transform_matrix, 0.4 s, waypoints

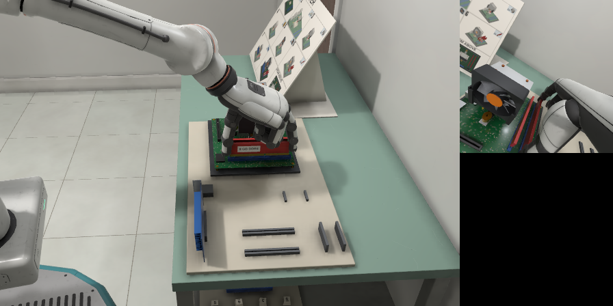R 692 -20 63, 5 8 -100, 98 -18 3, 88, tips 20 -9 176, 21 137 177, 9 64 89, -14 61 79, -31 60 72. Base. Camera 427 -814 644, 19 79 -58, 97 -24 0
matrix: 0.180 0.982 0.050 0.692 0.980 -0.183 0.083 -0.020 0.091 0.034 -0.995 0.063; gripper: 0.088; thumb: 0.020 -0.009 0.176; index: 0.021 0.137 0.177; middle: 0.009 0.064 0.089; ring: -0.014 0.061 0.079; little: -0.031 0.060 0.072
base: 0.000 0.000 0.000

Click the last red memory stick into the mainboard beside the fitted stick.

matrix: 0.180 0.982 0.050 0.692 0.979 -0.184 0.083 -0.020 0.091 0.034 -0.995 0.069; gripper: 0.073; thumb: 0.021 0.041 0.178; index: 0.024 0.089 0.177; middle: 0.009 0.063 0.089; ring: -0.015 0.061 0.079; little: -0.030 0.059 0.073
